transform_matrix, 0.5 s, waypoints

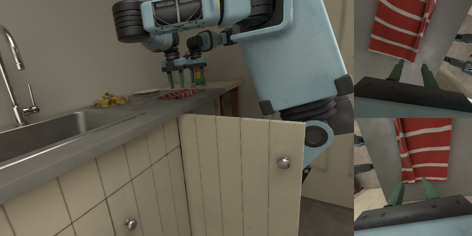R 425 -146 976, -2 6 -100, 100 5 -2, 46. L 413 94 979, 1 -11 -99, -100 -6 0, 46. Base. Camera -75 843 1064, 55 -80 -26, -84 -53 -12
right matrix: -0.052 0.998 -0.019 0.425 0.997 0.053 0.063 -0.146 0.064 -0.016 -0.998 0.976; gripper: 0.046
left matrix: 0.062 -0.998 0.007 0.413 -0.992 -0.063 -0.105 0.094 0.105 -0.001 -0.994 0.979; gripper: 0.046
base: 0.000 0.000 0.000

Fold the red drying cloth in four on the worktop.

right matrix: -0.173 0.984 -0.028 0.448 0.980 0.175 0.090 -0.147 0.094 -0.012 -0.996 1.000; gripper: 0.052
left matrix: 0.186 -0.982 0.015 0.405 -0.975 -0.186 -0.123 0.093 0.123 0.008 -0.992 1.003; gripper: 0.052
